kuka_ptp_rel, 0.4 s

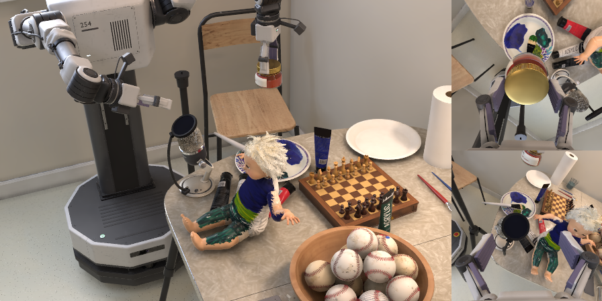R joints 116 -10 36 63 -86 58, 699 43 346, -15 84 -52, 88 36 32, 96. L joints 146 17 75 -15 -70 -136, 603 392 344, 0 1 -100, 75 -66 0, 67. Torso joints 597. Camera 2116 -223 1171, -79 24 -57, 33 94 -5

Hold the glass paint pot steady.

R: PTP_REL {A1 -5.51, A2 -2.60, A3 -6.06, A4 13.02, A5 -1.89, A6 9.99}
L: PTP_REL {A1 -2.86, A2 -8.99, A3 -10.21, A4 7.75, A5 -7.69, A6 -13.43}
L: GRIP(57.2)
